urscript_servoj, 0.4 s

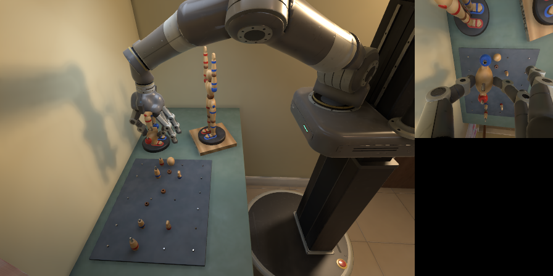R joints -36 59 -61 93 41 71 122, 677 -41 208, 8 0 -100, -99 9 -8, 33, tips 0 -29 175, 30 97 176, 0 27 178, -30 95 176. Torso joints 821. Base. Camera 432 596 692, 4 -77 -63, -100 -2 -4
servoj([-0.6216, 1.0376, -1.0684, 1.6160, 0.7175, 1.2452, 2.1344])
rq_move(199)
set_thumb([0.000, -0.029, 0.175])
set_index([0.030, 0.097, 0.176])
set_middle([0.000, 0.027, 0.178])
set_ring([-0.030, 0.095, 0.176])
set_torso([0.821])
set_base([0.000, 0.000, 0.0000])

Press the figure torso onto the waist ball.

servoj([-0.4236, 1.0071, -1.0902, 1.4303, 0.5568, 1.4130, 2.0711])
rq_move(224)
set_thumb([0.000, -0.007, 0.167])
set_middle([0.000, -0.006, 0.163])
